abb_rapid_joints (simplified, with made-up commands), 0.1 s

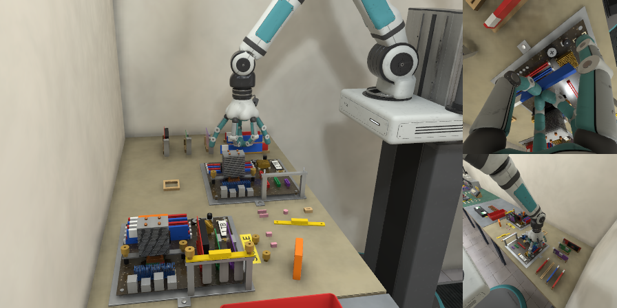R joints 5 25 119 4 36 -98, 510 -30 882, 0 4 -100, 2 100 4, 5, tips 0 -10 133, 90 -29 145, 6 8 134, -7 9 133, -89 -29 145. Torso joints 673. Base. Camera 760 1122 1332, -17 -91 -38, -98 18 1
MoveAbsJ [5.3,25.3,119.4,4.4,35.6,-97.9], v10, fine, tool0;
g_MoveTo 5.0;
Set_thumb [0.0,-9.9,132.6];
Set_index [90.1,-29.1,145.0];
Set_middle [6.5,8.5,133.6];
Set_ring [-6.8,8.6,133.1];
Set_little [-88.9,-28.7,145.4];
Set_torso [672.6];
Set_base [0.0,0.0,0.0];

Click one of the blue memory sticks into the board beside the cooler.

MoveAbsJ [2.0,29.1,114.0,5.7,37.3,-95.4], v300, fine, tool0;
g_MoveTo 0.0;
Set_thumb [0.0,-5.5,128.8];
Set_index [89.8,-28.9,145.2];
Set_middle [2.6,3.6,129.4];
Set_ring [-3.8,4.7,129.7];
Set_little [-88.6,-28.7,145.6];
